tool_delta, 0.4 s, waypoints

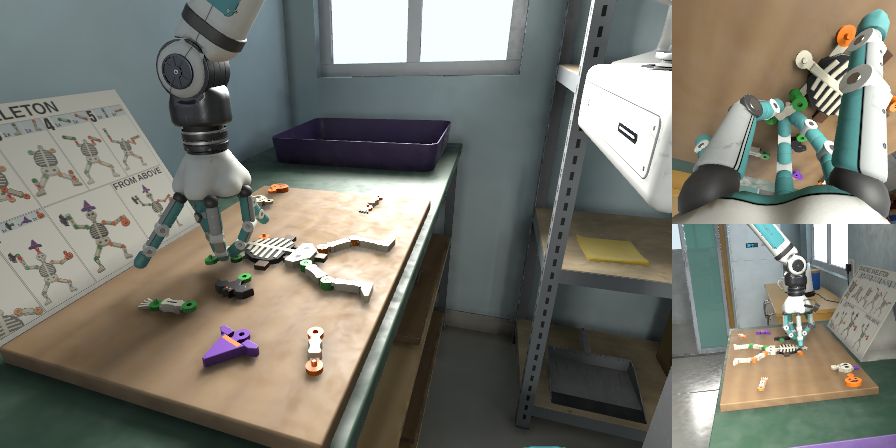R -180 272 557, 0 100 0, 73 0 -69, 12, tips 0 -14 147, 103 -33 138, 8 11 147, -8 11 146, -107 -35 134. Base. Camera 325, -1 39 92, 100 4 0

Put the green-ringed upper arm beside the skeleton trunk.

R497498505500500502488t500504498i504499497m500497499r501497499l500500500 B500500500
